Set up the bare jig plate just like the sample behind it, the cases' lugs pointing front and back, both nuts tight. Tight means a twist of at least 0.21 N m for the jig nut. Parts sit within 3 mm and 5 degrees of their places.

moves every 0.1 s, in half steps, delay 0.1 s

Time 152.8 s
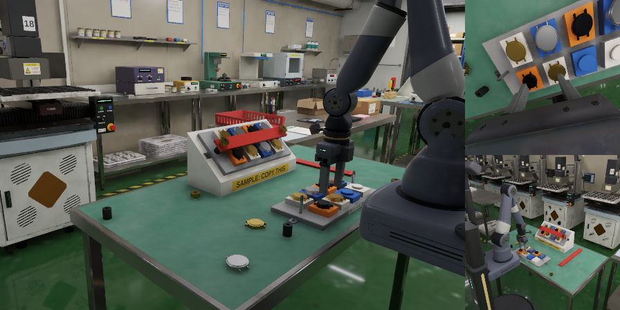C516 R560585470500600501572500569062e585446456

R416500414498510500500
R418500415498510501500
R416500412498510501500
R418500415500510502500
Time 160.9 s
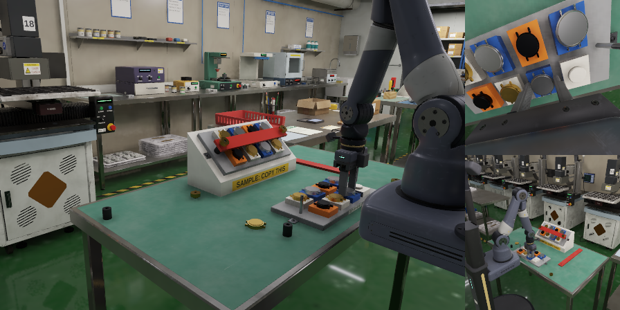C516 R580595491500600500570500572045e589453477

R502500500500500500510
R502500500500500500508
hold
hold
R500492498
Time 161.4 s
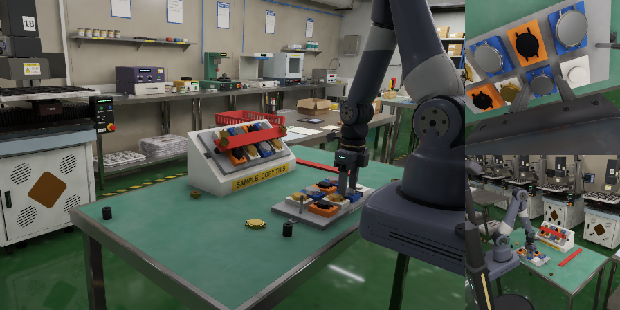C516 R580595491500600500570500572053e589453477

R499474498500498500500
R488458491500494500504
R462450477500488500500
R433452461500482500500
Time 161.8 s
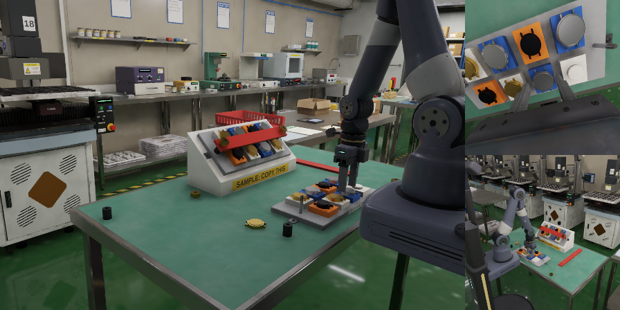C516 R579590490500600500568500573053e591449471

R411464450500478500500
R397478440498478500500
R392488437498478501500
R392494437498476501500
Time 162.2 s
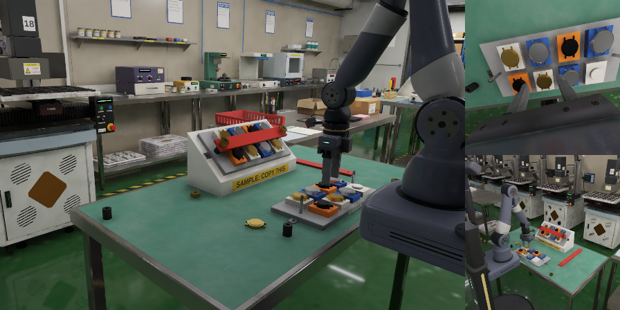C516 R561582480501600501557499582057e588446457

R394498438500476502500
R394502438500476502500
R390504437498476501500
R394508438498478501500
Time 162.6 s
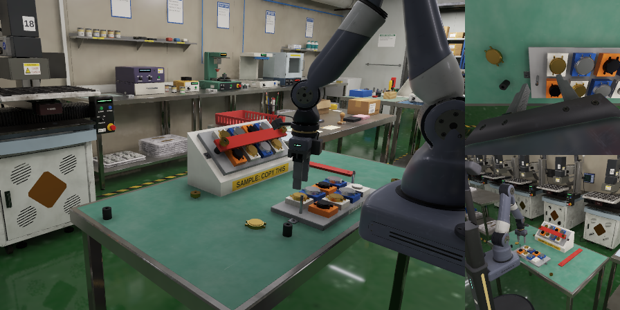C516 R538581466500600501541499591057e577448451

R395516440498478501500
R408528447498478501500
R435540464500482502500
R466544480500490502500
